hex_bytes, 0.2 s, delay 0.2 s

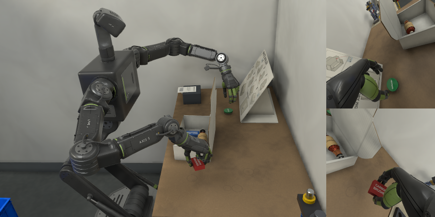R 56 753 914, 0 100 0, 98 0 20, 35, tips 15 18 124, 24 68 125, 6 69 125, -10 42 56, -22 42 51. L 281 787 1480, 0 100 0, -29 0 96, 57, tips 15 -11 125, 23 -83 126, 6 -83 125, -10 -40 66, -21 -39 60. Base. Camera 884, -5 48 88, 99 11 0

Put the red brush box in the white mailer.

9817AD7F984683D627C95800800800800800800800800800800800800800800800800800800800800800672800800800800800800800800800800800800800800800800800800
